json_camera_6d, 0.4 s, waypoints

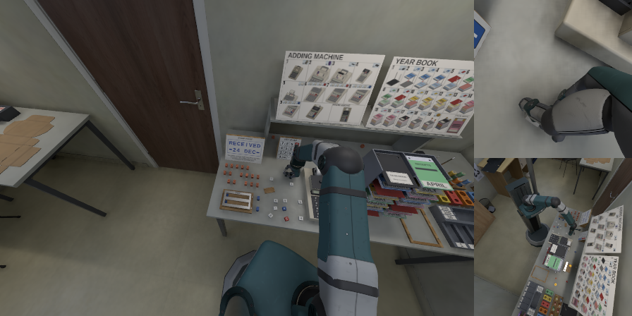R 291 94 973, -54 25 80, 72 64 28, 0, tips 53 49 115, 20 47 121, 6 38 106. Base. Camera 851, 0 -59 -81
{"arm": {"position": [0.291, 0.094, 0.973], "rotation": [0.444, -0.725, 0.526, 0.716, 0.641, 0.278], "gripper": 0.000, "thumb": [0.053, 0.049, 0.115], "index": [0.020, 0.047, 0.121], "middle": [0.006, 0.038, 0.106]}, "base": [0.000, 0.000, 0.000]}

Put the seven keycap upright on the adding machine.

{"arm": {"position": [0.291, 0.093, 0.971], "rotation": [0.444, -0.725, 0.526, 0.717, 0.640, 0.277], "gripper": 0.000, "thumb": [0.051, 0.049, 0.116], "index": [0.020, 0.047, 0.121], "middle": [0.006, 0.038, 0.106]}, "base": [0.000, 0.000, 0.000]}
